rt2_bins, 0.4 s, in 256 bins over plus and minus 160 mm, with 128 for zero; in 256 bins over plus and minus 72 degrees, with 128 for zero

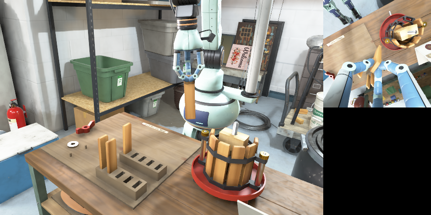R 475 158 340, -6 10 -99, 82 57 1, 7, tips 0 -15 146, 5 7 143, -7 7 143. Base. Camera 1121 528 549, -74 -54 -39, -60 80 4

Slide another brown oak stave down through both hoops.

0 104 169 118 130 113 177 255 128 128 128 128 128 128 127 128 128 128 128 128
